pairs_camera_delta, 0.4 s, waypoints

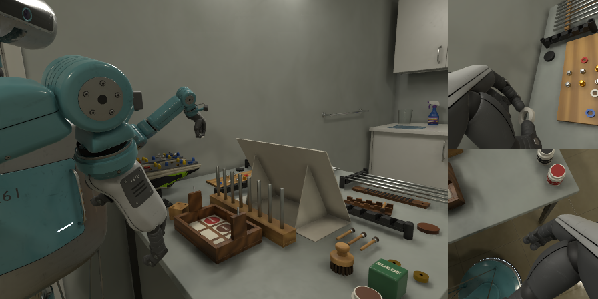R -151 118 390, -51 57 65, 73 68 -2, 96, tips 15 -12 123, 21 106 124, 4 106 125. L -111 -51 1203, 5 98 19, -24 19 -95, 8, tips 18 -31 106, 18 -62 108, 7 -45 63. Base. Camera 416, -4 -98 -18

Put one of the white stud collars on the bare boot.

R: position x=+0 y=+0 z=+0 rotation rx=+0.1 ry=+0.0 rz=+0.0 thumb thumb_x=+0 thumb_y=+0 thumb_z=+0 index index_x=+0 index_y=+0 index_z=+0 | L: position x=+0 y=+0 z=+0 rotation rx=+0.0 ry=+0.0 rz=+0.1 grip=-8 thumb thumb_x=+1 thumb_y=-10 thumb_z=-5 index index_x=+2 index_y=+11 index_z=-6 middle middle_x=+0 middle_y=+0 middle_z=+0 | base forward=+37 left=-92 turn_left=+3.8
